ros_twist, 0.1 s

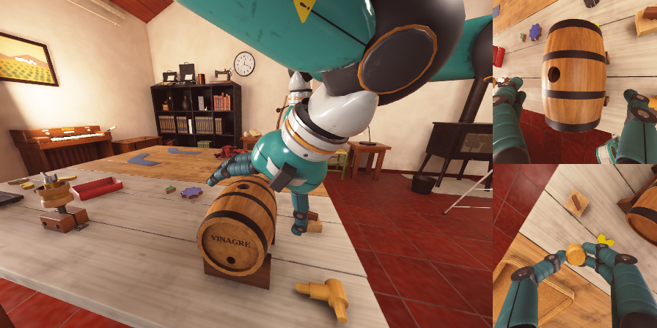R 574 -303 169, 1 -1 -100, -20 98 -1, 21, tips 0 -19 144, 12 18 146, -12 19 146. L 424 -124 149, 58 14 -80, -49 -73 -48, 126, tips 0 83 141, 12 -82 142, -12 -82 142. Base. Camera 192 -30 296, 91 -30 -30, -32 -95 0

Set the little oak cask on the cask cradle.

right_twist: {linear: {x: 0.000, y: 0.000, z: 0.000}, angular: {x: 0.00, y: 0.00, z: 0.00}}
right_gripper: {position: 0.006}
right_thumb: {thumb_x: 0.000, thumb_y: 0.000, thumb_z: 0.000}
right_index: {index_x: 0.000, index_y: 0.000, index_z: 0.000}
right_middle: {middle_x: 0.000, middle_y: 0.000, middle_z: 0.000}
left_twist: {linear: {x: -0.055, y: -0.008, z: 0.077}, angular: {x: 0.18, y: 0.11, z: -0.42}}
left_gripper: {position: 0.126}
left_thumb: {thumb_x: 0.000, thumb_y: 0.000, thumb_z: 0.000}
left_index: {index_x: 0.000, index_y: 0.000, index_z: 0.000}
left_middle: {middle_x: 0.000, middle_y: 0.010, middle_z: 0.007}
cmd_vel: {linear: {x: 0.000, y: 0.000}, angular: {z: 0.00}}
